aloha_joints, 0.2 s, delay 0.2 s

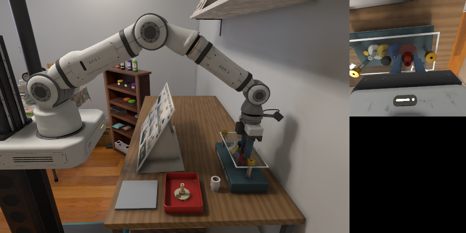R joints 7 58 66 0 56 -6, 741 -80 917, -1 0 -100, -2 -100 0, 29. Torso joints 568. Base. Camera 459 -706 1324, 4 92 -39, 100 -4 1
[0.117, 1.014, 1.152, 0.003, 0.983, -0.100, 0.26, 0.568, 0.000, 0.000, 0.000]

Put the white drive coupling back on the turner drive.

[0.117, 1.015, 1.151, 0.003, 0.984, -0.100, 0.40, 0.568, 0.000, 0.000, 0.000]
